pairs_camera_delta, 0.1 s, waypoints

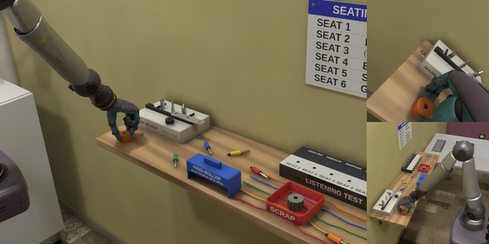R -177 33 1459, 8 89 45, 65 -39 66, 29, tips 15 25 124, 24 69 125, 7 69 125, -10 40 63, -21 39 57. Base. Camera 701, -8 -89 -45

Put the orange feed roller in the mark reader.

position x=+0 y=-15 z=-8 grip=-14 thumb thumb_x=+1 thumb_y=+14 thumb_z=-3 index index_x=-1 index_y=-7 index_z=-2 middle middle_x=+0 middle_y=-7 middle_z=-2 ring ring_x=+0 ring_y=+0 ring_z=-2 little little_x=+0 little_y=+1 little_z=-2 | base forward=+0 left=+0 turn_left=+0.0
